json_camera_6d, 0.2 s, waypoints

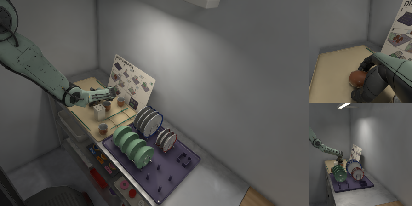R -450 -17 1324, -68 57 45, -2 -64 77, 66, tips 19 13 149, 31 99 150, 8 99 150, -14 48 80. Base. Camera 1729, 16 -76 -63
{"arm": {"position": [-0.450, -0.017, 1.324], "rotation": [-0.729, -0.517, -0.449, -0.023, -0.636, 0.771], "gripper": 0.066, "thumb": [0.019, 0.013, 0.149], "index": [0.031, 0.099, 0.150], "middle": [0.008, 0.099, 0.150], "ring": [-0.014, 0.048, 0.080]}, "base": [0.000, 0.000, 0.000]}

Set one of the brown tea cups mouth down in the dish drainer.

{"arm": {"position": [-0.451, -0.016, 1.324], "rotation": [-0.822, -0.428, -0.376, -0.023, -0.635, 0.772], "gripper": 0.066, "thumb": [0.019, 0.014, 0.149], "index": [0.031, 0.099, 0.150], "middle": [0.008, 0.098, 0.150], "ring": [-0.014, 0.048, 0.080]}, "base": [0.000, 0.000, 0.001]}
